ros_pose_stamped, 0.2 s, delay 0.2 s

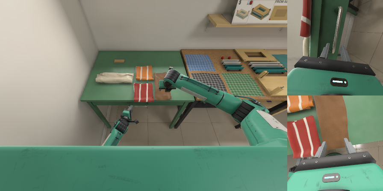R 623 -157 868, 34 -1 -94, -1 -100 1, 60. L 546 97 709, 88 -25 -40, -42 0 -91, 36. Base. Head 0 55. Camera 126 -1 1506, 57 0 -82, 0 -100 0
right_pose: {position: {x: 0.6235, y: -0.1570, z: 0.8680}, orientation: {x: 0.985, y: -0.004, z: 0.173, w: 0.003}}
right_gripper: {position: 0.0601}
left_pose: {position: {x: 0.5462, y: 0.0974, z: 0.7092}, orientation: {x: -0.543, y: 0.637, z: -0.455, w: 0.304}}
left_gripper: {position: 0.0364}
base: {forward: 0.0000, left: 0.0000, turn_left: 0.000}
head: {pan: 0.000, tilt: 0.961}

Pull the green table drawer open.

right_pose: {position: {x: 0.6234, y: -0.1571, z: 0.8680}, orientation: {x: 0.985, y: -0.004, z: 0.173, w: 0.003}}
left_pose: {position: {x: 0.5564, y: 0.0954, z: 0.7046}, orientation: {x: -0.543, y: 0.637, z: -0.455, w: 0.304}}
base: {forward: 0.0001, left: 0.0000, turn_left: 0.000}
